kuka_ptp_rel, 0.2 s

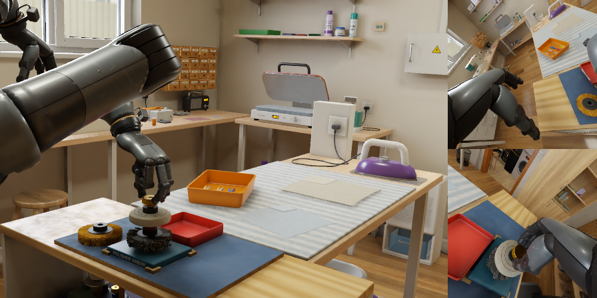R joints 108 53 -106 93 104 -106 162, 582 -229 985, -1 -1 -100, -34 -94 1, 33, tips 17 20 123, 26 69 124, 6 69 125, -13 40 66. L joints 90 51 -50 99 69 -98 62, 616 75 1192, 0 0 -100, -100 0 0, 96, tips 17 13 122, 29 -106 123, 6 -107 125, -18 -107 121. Torso joints 591. Camera -351 -668 1291, 94 29 -19, 30 -95 4

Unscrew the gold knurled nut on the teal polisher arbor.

R: PTP_REL {A1 0.15, A2 0.55, A3 -0.01, A4 0.97, A5 -0.85, A6 0.45, A7 -1.39}
R: GRIP(31.0)
R: SET_thumb({thumb_x -0.3, thumb_y 1.9, thumb_z 0.1})
R: SET_index({index_x -0.2, index_y 2.5, index_z 0.0})
R: SET_middle({middle_x 0.0, middle_y 1.6, middle_z -0.7})
L: PTP_REL {A1 -0.13, A2 0.15, A3 0.07, A4 0.16, A5 0.02, A6 0.05, A7 0.00}
